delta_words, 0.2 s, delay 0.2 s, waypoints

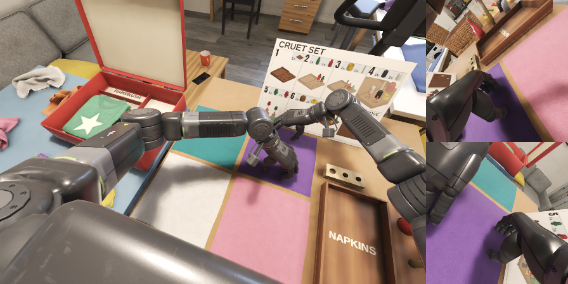R 271 592 417, 0 100 0, -92 0 39, 49, tips 15 15 124, 21 79 125, 4 79 125, -13 80 121, -27 82 109. L 208 590 265, 0 100 -1, -92 1 39, 50, tips 15 -14 124, 21 -79 125, 4 -79 125, -12 -80 122, -27 -82 109. Base. Head 20 54. Camera 608, -1 84 55, 100 2 0

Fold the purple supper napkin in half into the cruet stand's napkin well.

R down 5 tipaway 0 open 1t500499500i500500500m500500500r500500500l500500500 L left 1 down 6 open 1t500500500i500499500m500500500r500500500l500500500 B500500500 E499500
